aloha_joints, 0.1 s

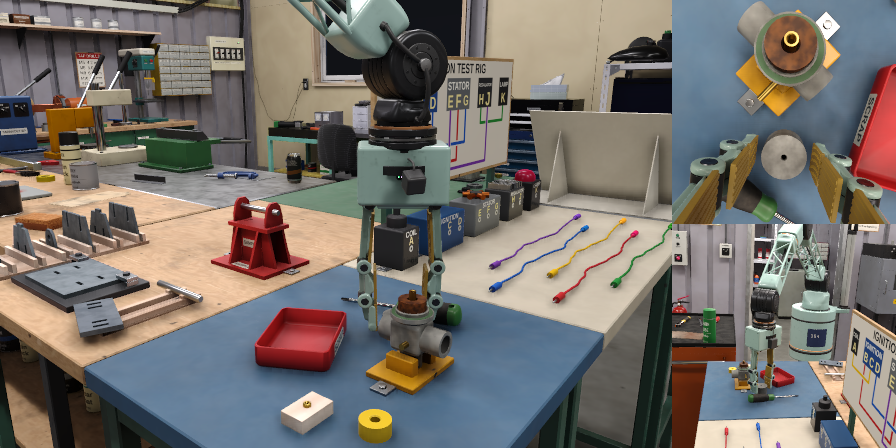R joints 26 58 73 0 49 -64, 888 -423 37, 0 0 -100, -61 79 0, 62. Torso joints 163. Camera 273 -836 359, 73 63 -25, 65 -76 -1
[0.458, 1.006, 1.282, -0.001, 0.855, -1.113, 0.35, 0.163]

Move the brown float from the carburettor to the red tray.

[0.462, 0.981, 1.282, -0.001, 0.880, -1.117, 0.31, 0.163]
